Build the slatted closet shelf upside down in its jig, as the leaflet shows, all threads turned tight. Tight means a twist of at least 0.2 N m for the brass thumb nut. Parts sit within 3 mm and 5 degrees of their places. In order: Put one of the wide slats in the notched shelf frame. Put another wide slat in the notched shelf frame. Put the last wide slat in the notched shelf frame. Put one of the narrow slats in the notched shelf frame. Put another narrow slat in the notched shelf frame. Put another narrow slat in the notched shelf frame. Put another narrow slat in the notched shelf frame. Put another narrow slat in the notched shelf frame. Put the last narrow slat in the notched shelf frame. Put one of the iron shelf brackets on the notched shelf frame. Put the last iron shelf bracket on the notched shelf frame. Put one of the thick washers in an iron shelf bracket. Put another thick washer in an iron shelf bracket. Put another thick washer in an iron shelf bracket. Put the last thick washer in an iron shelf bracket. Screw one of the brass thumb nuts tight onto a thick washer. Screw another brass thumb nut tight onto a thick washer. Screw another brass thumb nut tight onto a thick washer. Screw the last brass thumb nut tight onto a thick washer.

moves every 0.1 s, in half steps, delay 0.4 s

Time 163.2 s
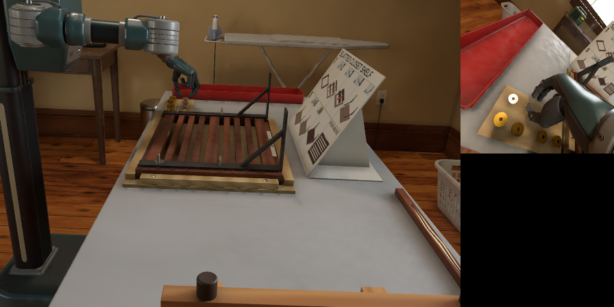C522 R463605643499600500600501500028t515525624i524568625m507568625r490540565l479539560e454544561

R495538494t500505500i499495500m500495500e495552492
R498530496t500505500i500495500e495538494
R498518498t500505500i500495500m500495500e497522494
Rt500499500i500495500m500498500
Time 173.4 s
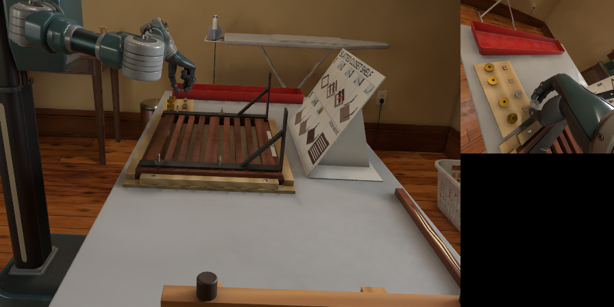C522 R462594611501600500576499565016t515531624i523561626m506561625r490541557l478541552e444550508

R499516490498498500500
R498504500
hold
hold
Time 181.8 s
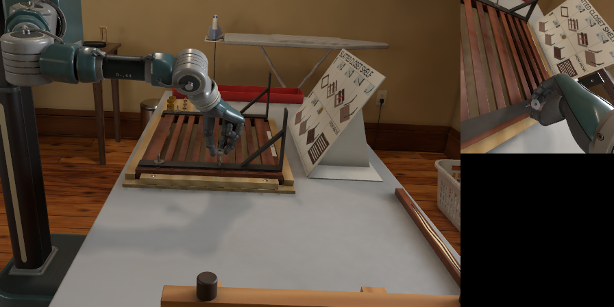C522 R498597489499600500571501571016t515530624i524561625m506562625r490543556l478542551e402545470

R498518504t500507498i499497499m500496499
R498520502t500503500i500499500m500499500
R498524502t500499500i500501500m500501500
R498516502t500499500i500501500
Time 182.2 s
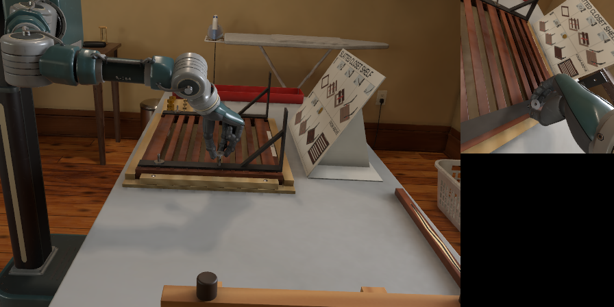C522 R498600489500600501571499571016t515530624i524561625m506562625r490543556l478542551e402545470

Rt500498500i500502500m500502500
Rt500498500i500503500m500503500
R498500502t500495500i500505500m500504500r500499501l500499501
Rr500499502
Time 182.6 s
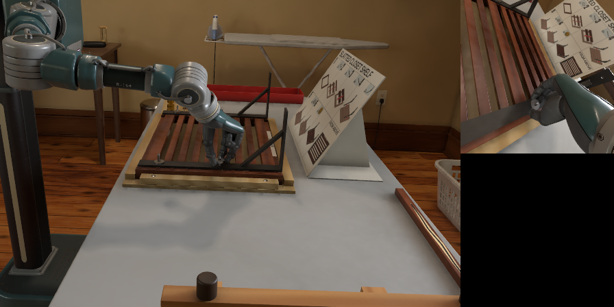C522 R498604489500600501571499571019t515529625i524562626m506563626r490543556l478542551e402547470

Rt500495500i500503500r500498506l501498505
Rr500499504l501499504
R498490502t501500500m501501500
R498474502t500502500r500500502l501499503
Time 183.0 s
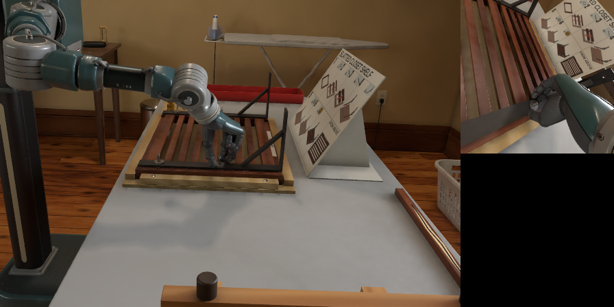C522 R499604489500600501571499571026t515526624i524567626m506567626r490542557l478541552e402547470

R495452513t500501500i500501500m500502500
R491438529m500501500r500500502
R482436560r500500502l500500502
R473448595r500500502
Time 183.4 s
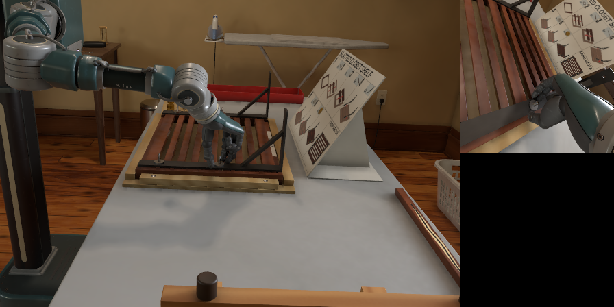C522 R499602489500600501571499571030t515524624i524568626m507568625r490541562l479539556e402546470

R466464622r500500502
R461478632e494488497
R461488634
R461494636
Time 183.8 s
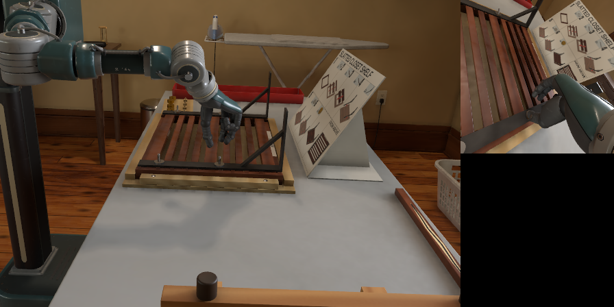C522 R496592497500600501571499571030t515524624i524569626m506569625r490541564l479539559e400544469

R461500636
R461502634
R461504634e548498521
R461506634
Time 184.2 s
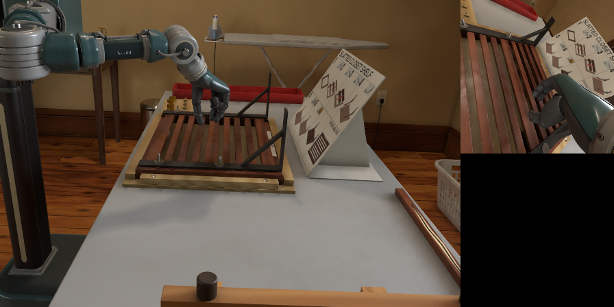C522 R488588526500600500571500571030t515524624i524569626m506569625r490541566l479539559e400542469

R461506634
R461508634
R461510634
R461512634
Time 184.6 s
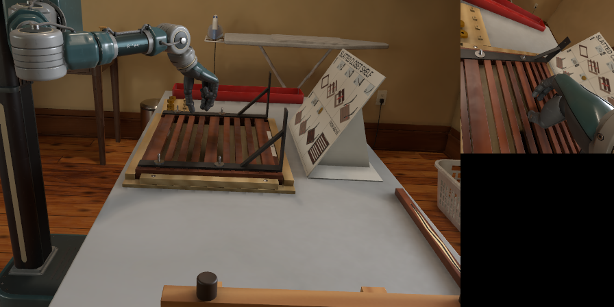C522 R480589553500600500571500571030t515524624i524569626m506569625r490541566l479539559e409542473

R461514634e586512576
R463514634e587510592
R463514634
R461516634
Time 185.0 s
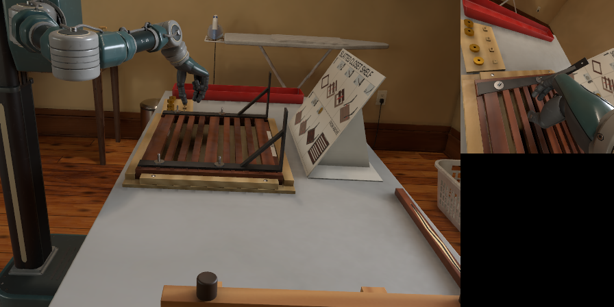C522 R472591579500600500571500571030t515524624i524569626m506569625r490541566l479539559e425545484

R461516632500500502500
R461518632e559516627
R463518632500500500500e547516634
R461520632e535518637
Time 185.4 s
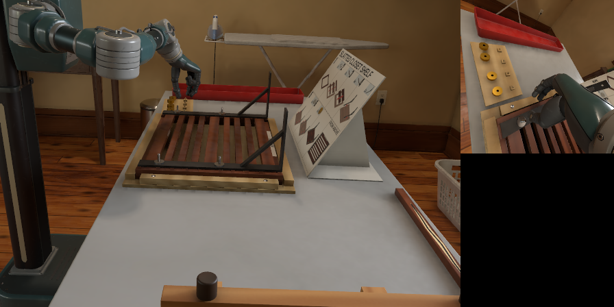C522 R465594606500600500571500571030t515524624i524569626m506569625r490541566l479539559e442548505

R460524628e523522632
R462528626e511522632
R468528608e501522612
R477528577e496518579
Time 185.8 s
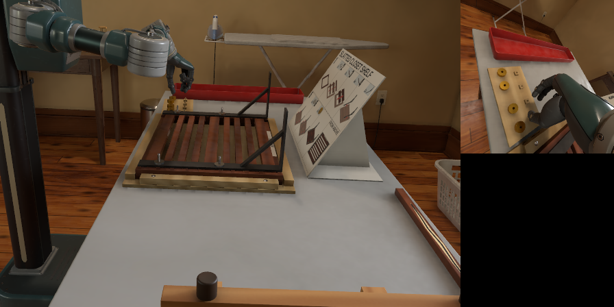C522 R458597629499600500571501571030t515524624i524569626m506569625r490541566l479539559e451550525

R488520541
R494510517
hold
hold
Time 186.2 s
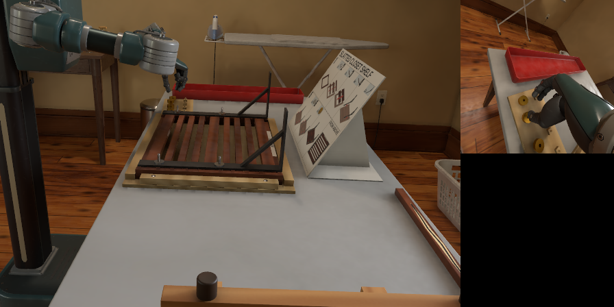C522 R451604653499600499571501571030t515524624i524569626m506569625r490541566l479539559e453555554

hold
hold
hold
R498500498
hold
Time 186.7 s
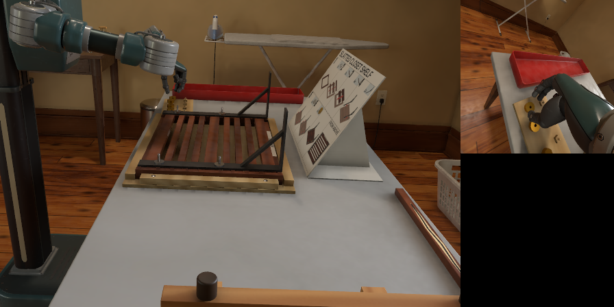C522 R450605655499600500571501571030t515524624i524569626m506569625r490541566l479539559e453556556

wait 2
R500516498
R500532498t500503500i500496500m500497500
R498538496t500505500i500494500m500495500
R498532498t500505500i500494500m500495500
R498518498t500505500i500494500m500494500
